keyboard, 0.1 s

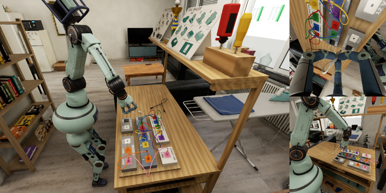R -95 547 759, 23 91 34, -97 20 13, 8, tips 0 -14 133, 8 4 133, -10 7 133. Base. Camera 1580, 0 50 87, 100 0 0

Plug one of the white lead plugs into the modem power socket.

> a3 f9 s16 i1 e2 l1 x8
